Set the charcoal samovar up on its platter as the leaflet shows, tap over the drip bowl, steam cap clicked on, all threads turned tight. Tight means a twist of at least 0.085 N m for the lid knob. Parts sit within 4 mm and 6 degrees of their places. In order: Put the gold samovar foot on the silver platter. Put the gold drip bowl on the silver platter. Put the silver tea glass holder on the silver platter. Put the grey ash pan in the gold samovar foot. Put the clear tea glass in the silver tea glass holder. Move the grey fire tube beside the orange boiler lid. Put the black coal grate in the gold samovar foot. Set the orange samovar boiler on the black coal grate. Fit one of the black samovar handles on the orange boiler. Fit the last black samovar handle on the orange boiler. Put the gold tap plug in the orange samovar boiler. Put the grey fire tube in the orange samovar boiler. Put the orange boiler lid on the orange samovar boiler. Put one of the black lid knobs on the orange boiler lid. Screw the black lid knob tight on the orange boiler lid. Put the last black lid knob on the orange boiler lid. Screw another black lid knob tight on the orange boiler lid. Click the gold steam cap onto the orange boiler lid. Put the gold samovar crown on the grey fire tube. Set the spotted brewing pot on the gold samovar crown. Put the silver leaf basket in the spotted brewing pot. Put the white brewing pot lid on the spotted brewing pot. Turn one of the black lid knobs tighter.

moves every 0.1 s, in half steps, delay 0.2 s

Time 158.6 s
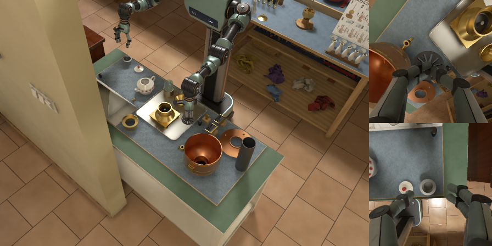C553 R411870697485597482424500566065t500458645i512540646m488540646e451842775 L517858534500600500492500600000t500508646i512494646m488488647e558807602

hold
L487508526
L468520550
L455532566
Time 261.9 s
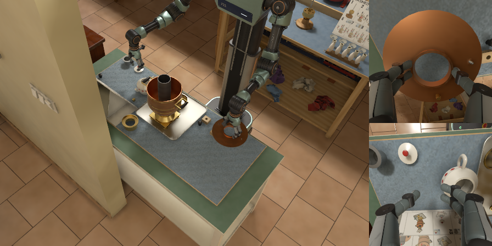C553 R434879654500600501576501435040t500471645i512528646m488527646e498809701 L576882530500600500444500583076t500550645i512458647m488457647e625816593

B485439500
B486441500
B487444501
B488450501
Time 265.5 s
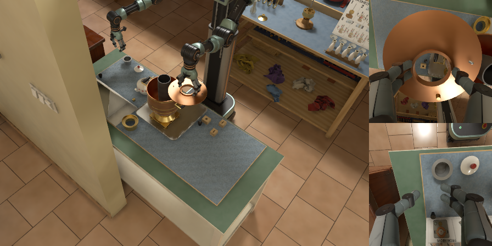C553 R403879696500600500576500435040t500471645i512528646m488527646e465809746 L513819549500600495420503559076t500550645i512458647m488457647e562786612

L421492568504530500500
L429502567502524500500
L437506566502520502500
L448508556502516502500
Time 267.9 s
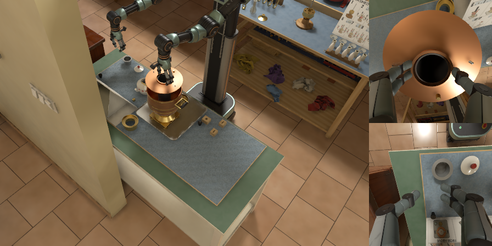C553 R403880697500600500576500435040t500471645i512528646m488527646e465809746 L484826573500600499444501583076t500550645i512458647m488457647e544781626

L504506502
L504506502
L504506502
L504506504
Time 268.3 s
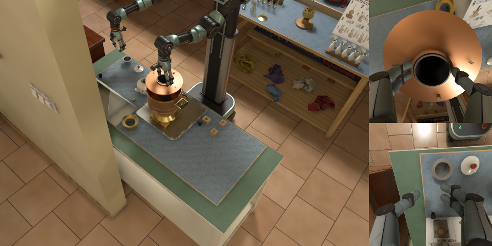C553 R403880697500600500576500435040t500471645i512528646m488527646e465809746 L484828573500600499444501583076t500550645i512458647m488457647e544781626

L504506504
L504506502
L504506502
L504506502
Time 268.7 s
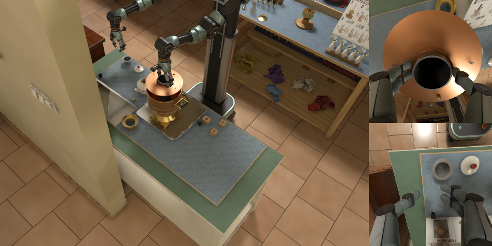C553 R403880697500600500576500435040t500471645i512528646m488527646e465809746 L484831573500600499444501583076t500550645i512458647m488457647e544782627

L504506502
L504508504
L502508504
L502506504
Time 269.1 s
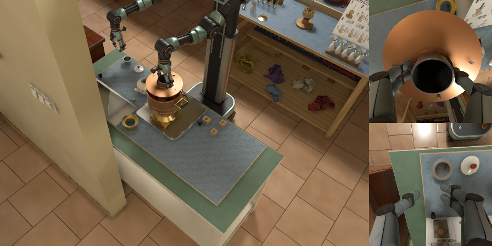C553 R403880697500600500576500435040t500471645i512528646m488527646e465809746 L484834573500600499444501583076t500550645i512458647m488457647e544782627

L504504502
L504506502
L504508502
L504506502
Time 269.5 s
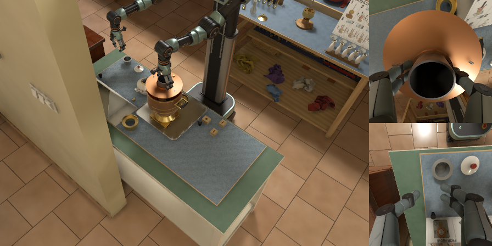C553 R403880697500600500576500435040t500471645i512528646m488527646e465809746 L484836574500600499444501583076t500550645i512458647m488457647e544782627

L504506502
L504506502
L504506502
L504506504
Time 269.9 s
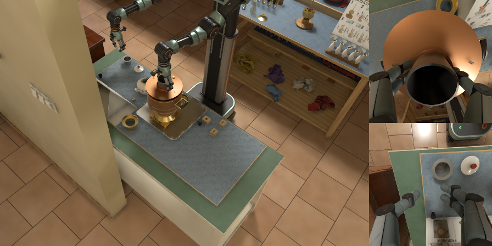C553 R403880697500600500576500435040t500471645i512528646m488527646e465809746 L484838573500600499444501583076t500550645i512458647m488457647e545782627

L504506504
L504506502
L504506502
L504504502
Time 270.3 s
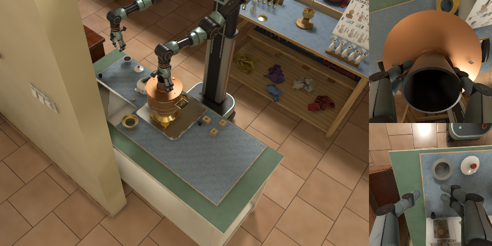C553 R403880697500600500576500435040t500471645i512528646m488527646e465809746 L484841574500600499444501583076t500550645i512458647m488457647e545783627

L504502502
hold
hold
hold
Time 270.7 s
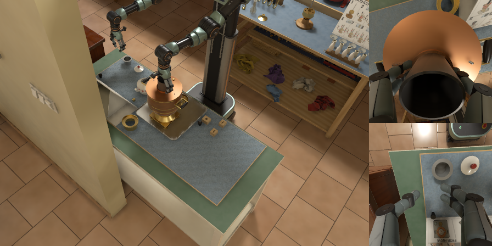C553 R403879697500600500576500435040t500471645i512528646m488527646e465809746 L484842574500600499444501583076t500550645i512458647m488457646e545782626

L504502502t500480499i500517498m500516499
Lt500494500i500505500m500505500
Lt500501500i500499500m500499500
Lt500502500i500498500m500498500
Lt500503500i500497500m500497500
Lt500504500i500495500m500495500
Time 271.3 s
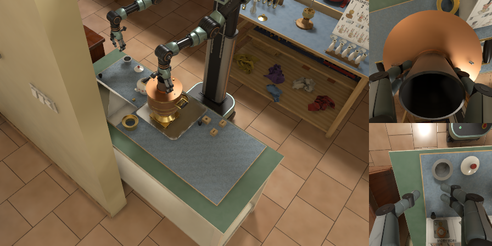C553 R403879697500600500576500435040t500471645i512528646m488527646e465809745 L484842573500600499444501583081t500553645i512456647m488455646e545782626

Lt500505500i500489500m500490500
Lt500501500i500488500m500489500
Lt500499500i500490500m500491500
L506500501t500498500i500494499
R508500497 L506494501m500497500
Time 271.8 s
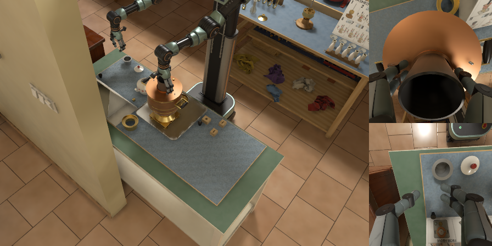C553 R403880697500600500576500435040t500471645i512528646m488527646e465809745 L484843574500600499444501583094t500557645i512445647m488445647e545782626

R524514483 L506472501i500502500m500499500
R540528465 L504450502i500504500m500502500
R553538454 L504440504m500504500
R557540451 L504438504
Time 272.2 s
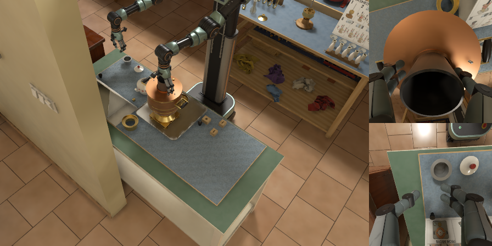C553 R406882694500600500576500435040t500471645i512528646m488527646e468811743 L484839574500600499444501583096t500555645i512443646m488442647e545783627

R550534458 L504438502
R537524472 L504438500
R520512484 L506434499
L513440494
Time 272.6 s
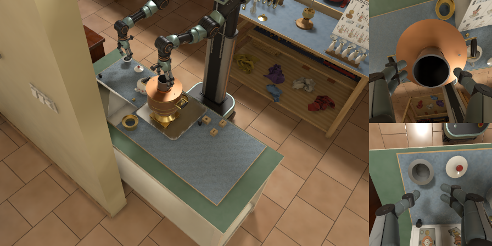C553 R417890684500600500576500435040t500471645i512528646m488528646e475814736 L484826574500600499444501583093t500555645i512445646m488446647e543780626

L541464471
L566490448
L581508434
L584512430
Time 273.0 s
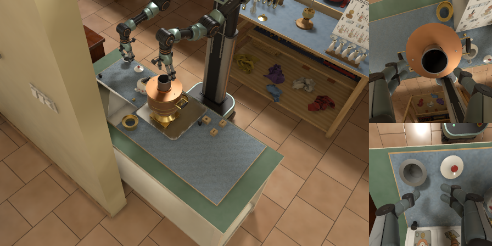C553 R418892683500600500576500435040t500471645i512528646m488528646e476814735 L487816571500600499444501583093t500555645i512445646m488446647e544779624

L583514432
R502498502 L581512434
L575510439
L572508443
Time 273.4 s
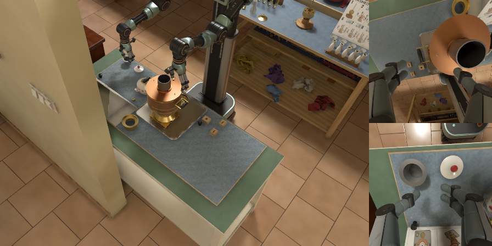C553 R418892683500600500576500435040t500471645i512528646m488528646e476814735 L507819554500600499444501583093t500555645i512445646m488446647e558782613

L557506455
L544504467
L522500485
L508498497
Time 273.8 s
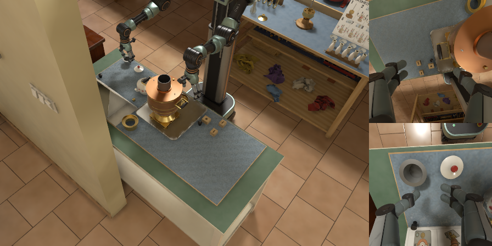C553 R418892683500600500576500435040t500471645i512528646m488528646e476814735 L520821544500600499444500583093t500555645i512445646m488446647e564781608

hold
hold
B501499500
B507497500
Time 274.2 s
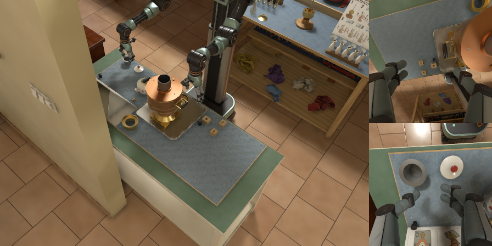C553 R418892683500600500576500435040t500471645i512528646m488528646e476814735 L522821541500600499444501583093t500555645i512445646m488446647e566780607

B517493500
B529489500
B539485499
B547481499
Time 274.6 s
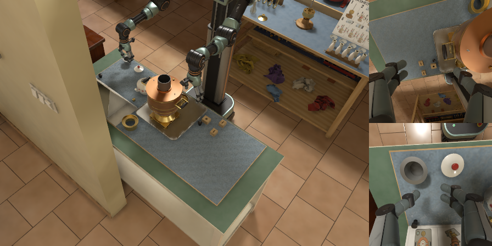C553 R414891681499600500576500435040t500471645i512528646m488528646e469814732 L519821540499600499444501583093t500555645i512445646m488446647e559780603

B550480500
B552479500
B551480499
B546482499
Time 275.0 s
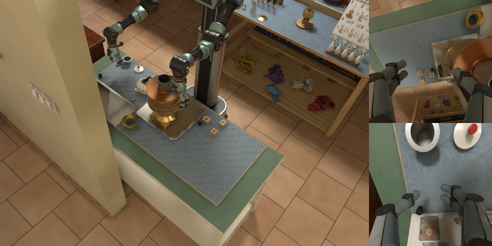C553 R393892670500600500576500435040t500471645i512528646m488528646e448814721 L497822528500600499444501583093t500555645i512445646m488446647e538780592

B541484500
B530488500
B520492500
B509496500
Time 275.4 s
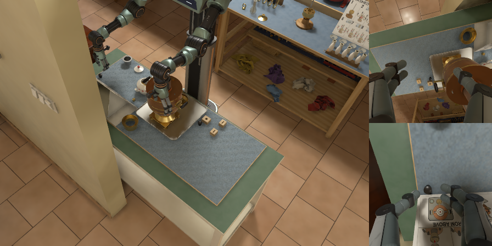C553 R374892661500600500576500435040t500471645i512528646m488528646e432815713 L478822519500600499444501583093t500555645i512445646m488446647e521781584

hold
hold
hold
hold
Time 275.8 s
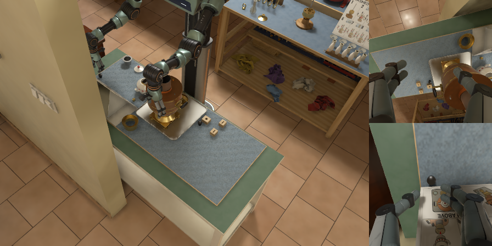C553 R371892659500600500576500435040t500471645i512528646m488528646e430815712 L475822517500600499445501583093t500555645i512445646m488446647e519781583

hold
hold
hold
hold
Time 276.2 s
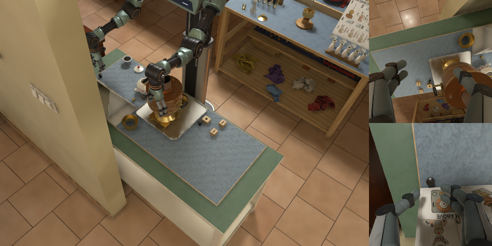C553 R371892659500600500576500435040t500471645i512528646m488528646e429814711 L475822517500600499444501583093t500555645i512445646m488446647e519780583

hold
R507524507
R507552509
R505562507
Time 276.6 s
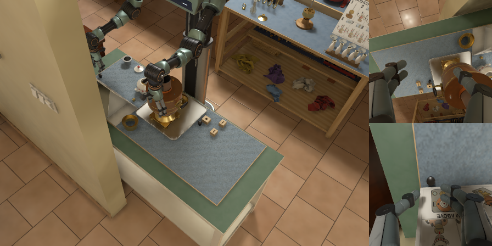C553 R372891659500600500576500435040t500471645i512528646m488528646e429815712 L476821517500600499445501583093t500555645i512445646m488446647e519781583

R502554504
R504542502
R502524500
R502512502
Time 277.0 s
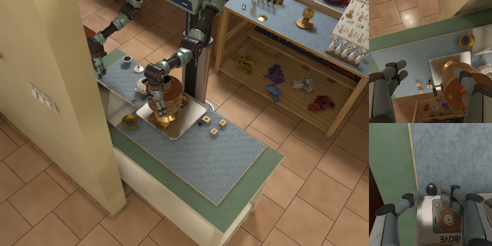C553 R372905661500600500576500435040t500471645i512528646m488528646e428813707 L475822517500600499444501583093t500555645i512445646m488446647e519780583

hold
hold
hold
R500498502t500503500i500496500m500496500
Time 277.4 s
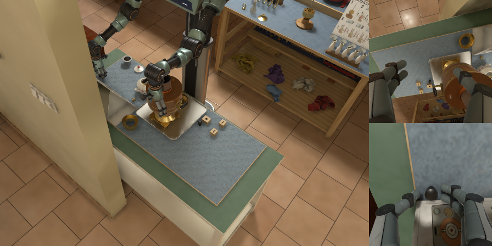C553 R372908661500600500576500435040t500471645i512528646m488528646e428812705 L476822517500600499445501583093t500555645i512445646m488446647e519780583

Rt500511500i500488500m500488500
R500498502
Rt500511500i500489500m500489500
Rt500504500i500495500m500495500
Rt500501499i500498499m500499499
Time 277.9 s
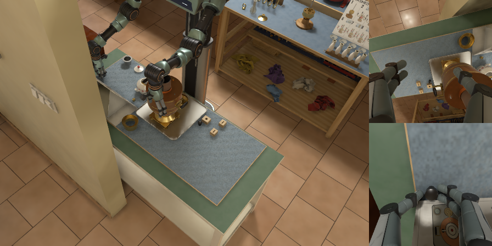C553 R372908661500600500576500435021t500480645i512518647m488518647e427812705 L475822517500600499444501583093t500555645i512445646m488446647e519780583

R502494502t500506497i500495497m500495497
R502480502t500511495i500492496m500492496
R502460502t500512496i500491497m500491497
R502442502
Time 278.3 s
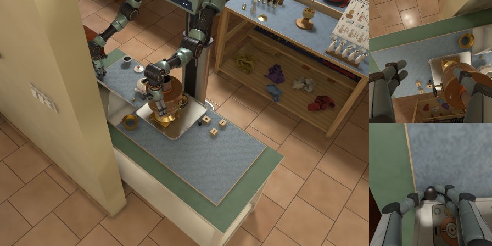C553 R372907660500600500576500435018t500481645i512516646m488516646e428813706 L475822517500600499444501583093t500555645i512445646m488446647e519780583

R502428502
R502408502
R502396502
R502396502500500500500
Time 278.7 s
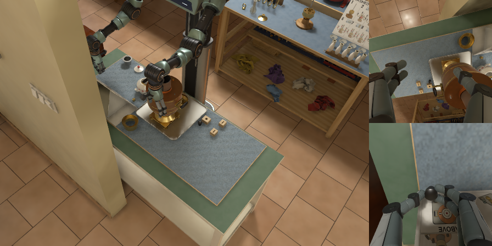C553 R372894661500600500576500435017t500482645i512516646m488516646e430815714 L476822517500600499445501583093t500555645i512445646m488446647e519780583

R500398502
R500418502
R500440500
R500466500
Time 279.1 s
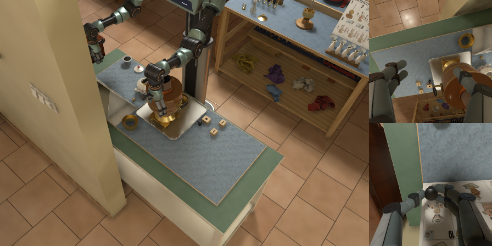C553 R372872661499600500576501435017t500482645i512516646m488516646e429815718 L476822517500600499444501583093t500555645i512445646m488446647e519780583

R502488502
hold
R502498502
hold
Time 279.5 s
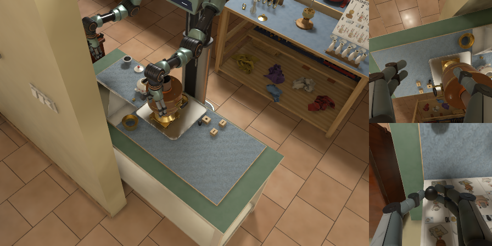C553 R372866661499600500576500435017t500482645i512516646m488516646e428814719 L475822517500600499444501583093t500555645i512445646m488446647e519780583

hold
hold
R502500500
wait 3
B499502500
B497507500
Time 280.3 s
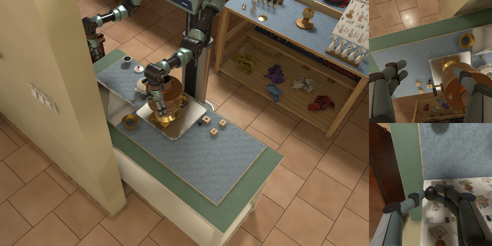C553 R372866660500600500576500435017t500482645i512516646m488516646e428814718 L475822517500600499445501583093t500555645i512445646m488446647e519780583

B494514500
R506494499 B491522500
B488530500
B485537500
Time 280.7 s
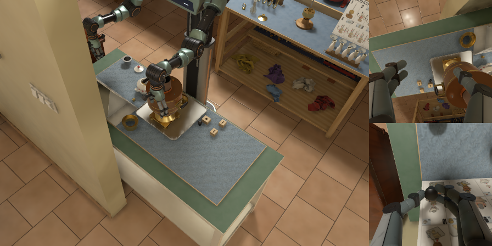C553 R376867660500600500576500435017t500482645i512516646m488516646e431814717 L479821516500600499445501583093t500555645i512445646m488446647e522780582

B483542500
B480548500
B479553500
B476558500
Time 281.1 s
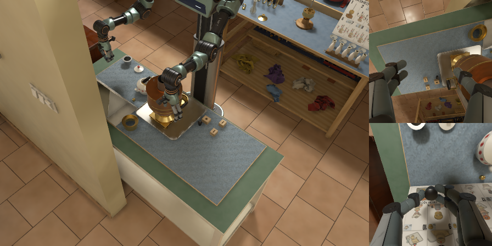C553 R397866652500600500576500435017t500482645i512516646m488516646e452814710 L500822509500600499444501583093t500555645i512445646m488446647e543781575

B475561500
B474563501
B474565501
B473566500
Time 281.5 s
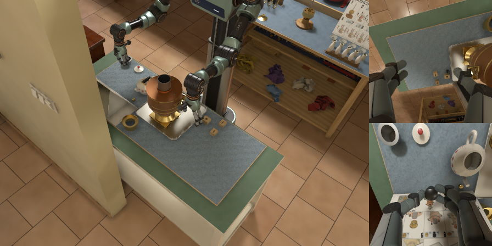C553 R420866645500600500576500435017t500482645i512516646m488516646e472814704 L523821502500600499445501583093t500555645i512445646m488446647e563781568

B474564500
B474563500
B475560500
B476557500
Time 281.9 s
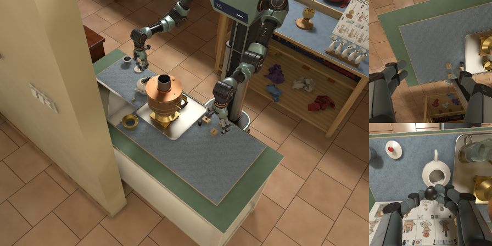C553 R453866633500600500576500435017t500482645i512516646m488516646e508814691 L557822490500600499444501583093t500555645i512445646m488446647e600780556

B478554501
B479552500
B482545500
B484540500
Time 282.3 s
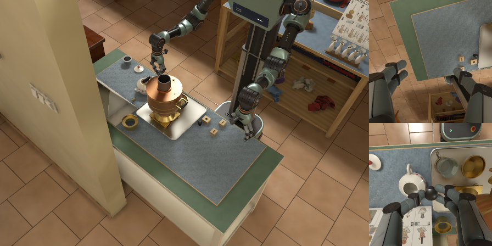C553 R478866625499600500576500435017t500482645i512516646m488516646e533814683 L581822482500600499444501583093t500555645i512445646m488446647e624780548

B487533500
B489526500
B492518500
B496510500
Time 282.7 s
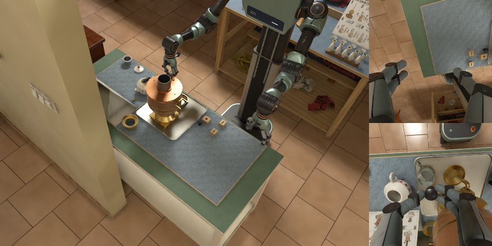C553 R494866620499600500576501435017t500482645i512516646m488516646e548814678 L597822477500600499444500583093t500555645i512445646m488446647e640780543

hold
hold
hold
hold
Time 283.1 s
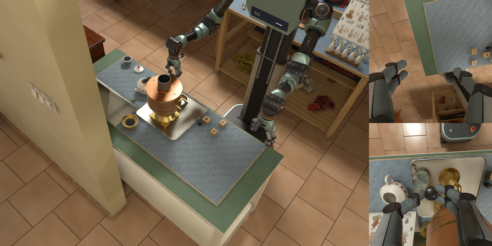C553 R496866619500600500576500435017t500482645i512516646m488516646e551814677 L599822476500600499444501583093t500555645i512445646m488446647e642780542

hold
hold
hold
hold
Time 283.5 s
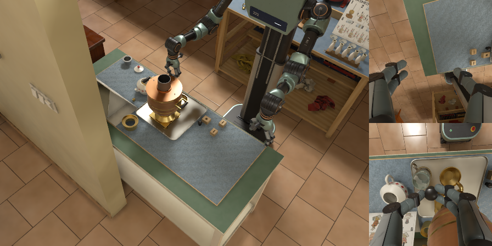C553 R496866619500600500576500435017t500482645i512516646m488516646e551814677 L599822476500600499444501583093t500555645i512445646m488446647e642781542

hold
R527500491
R558502477500498500500
R577500467500500500500
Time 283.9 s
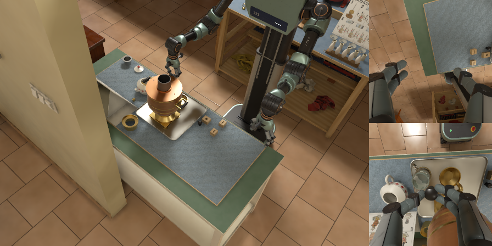C553 R498866618500600500576500435017t500482645i512516646m488516646e552815677 L599822476500600499444501583093t500555645i512445646m488446647e642780542

R586496458500506496500
R576494445497516488500
R561494433494526481500
R539492421495534474500
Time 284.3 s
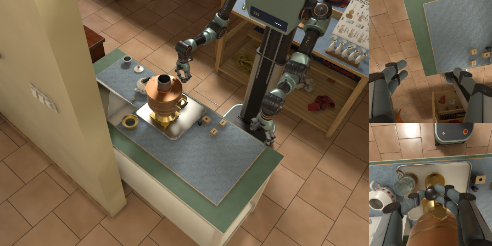C553 R515866609504600499572497431017t500482645i512516646m488516646e564819669 L599822476500600499444501583093t500555645i512445646m488446647e642780542

R524488413497542470500
R513474408499548474500
R506460411504550483500 L502498504
R499446420510550501500
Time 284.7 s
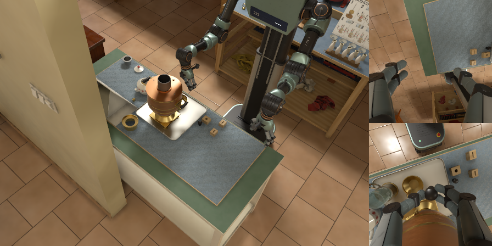C553 R521863590521597493546484413017t500482645i512516646m488516646e561814654 L599822476500600499444501583093t500555645i512445646m488446647e642780542

R490440431516548516500
R485432437515544522500
R479430444513536523500
R472426447508528519500
